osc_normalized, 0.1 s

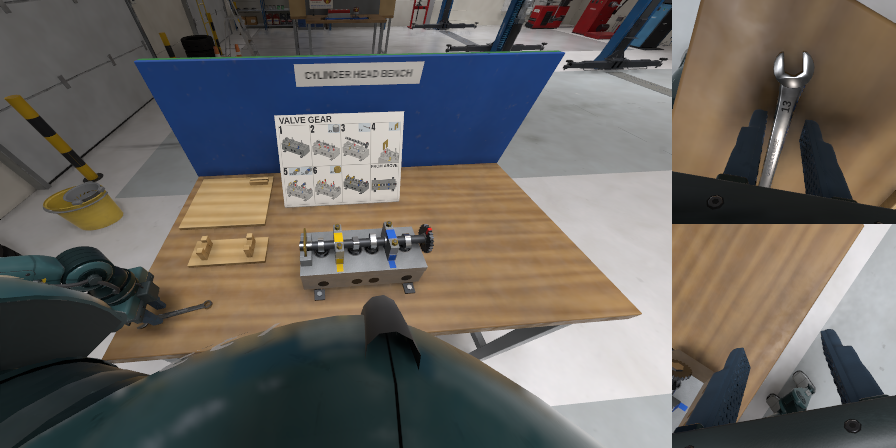R 376 -418 394, 28 -15 -95, -51 -86 -1, 58. L 223 472 25, 0 0 -100, 89 45 0, 28. Base. Head 10 49. Camera 106 14 572, 65 12 -75, 18 -98 0

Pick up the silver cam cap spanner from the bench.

[0.000, 0.000, 0.000, 0.000, 0.000, 0.000, -0.06, -0.004, -0.001, -0.014, 0.000, 0.000, 0.000, 0.49, 0.000, 0.000, 0.000, 0.000, 0.000]
